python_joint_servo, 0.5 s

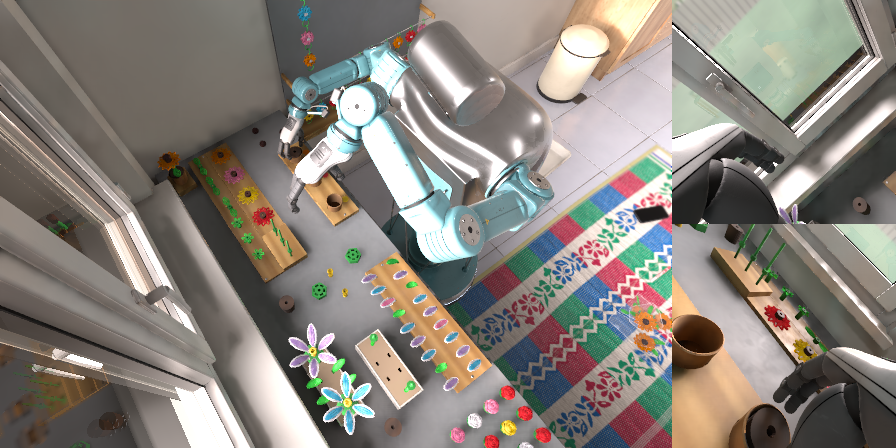R joints -34 42 39 123 66 -58 -18, 332 -447 67, 0 0 -100, 97 25 0, 51, tips 15 13 125, 24 79 125, 6 80 126. L joints 125 6 -61 83 72 -115 69, 492 4 522, 0 0 -100, -100 0 0, 96, tips 15 12 123, 21 -106 124, 4 -106 125. Torso joints 228. Base. Camera 705 420 1248, -24 -40 -88, -82 57 -3
right.servo_j([-0.593, 0.739, 0.675, 2.142, 1.146, -1.016, -0.322])
right.gripper.move(0.051)
right.move_thumb(0.015, 0.013, 0.125)
right.move_index(0.024, 0.079, 0.125)
right.move_middle(0.006, 0.080, 0.126)
left.servo_j([2.188, 0.113, -1.066, 1.453, 1.263, -2.004, 1.212])
left.gripper.move(0.096)
left.move_thumb(0.015, 0.012, 0.123)
left.move_index(0.021, -0.106, 0.124)
left.move_middle(0.004, -0.106, 0.125)
torso.move(0.228)
base.move(0.000, 0.000, 0.000)

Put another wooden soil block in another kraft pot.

right.servo_j([-0.592, 0.760, 0.704, 2.182, 1.154, -1.054, -0.278])
right.gripper.move(0.064)
right.move_thumb(0.015, 0.007, 0.125)
right.move_index(0.024, 0.086, 0.125)
right.move_middle(0.006, 0.087, 0.126)
